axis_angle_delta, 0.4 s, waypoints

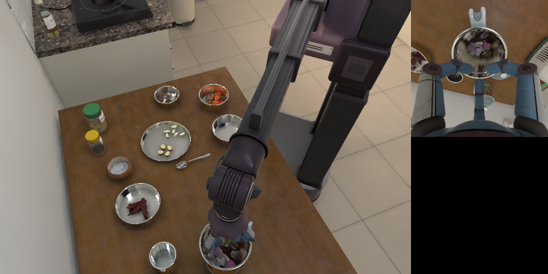R 31 915 982, 0 0 -100, -61 79 0, 29, tips 0 -22 132, 20 11 133, -20 11 133. Camera -46 1189 1756, 26 -55 -80, -91 -41 -1

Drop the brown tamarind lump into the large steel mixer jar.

position: 0.0 -1.0 0.0; gripper: 4.6; thumb: 0.0 -1.0 0.2; index: 0.9 0.6 0.3; middle: -0.9 0.6 0.2
